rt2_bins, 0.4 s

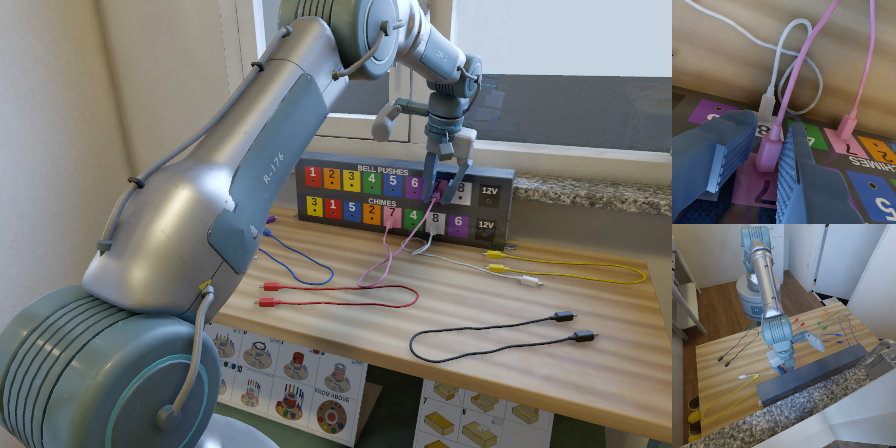R 750 144 116, 8 18 -98, -31 94 14, 21. Base. Camera -60 -317 460, 68 61 -40, 66 -75 -3

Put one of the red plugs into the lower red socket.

0 80 142 147 132 124 178 159 128 128 128
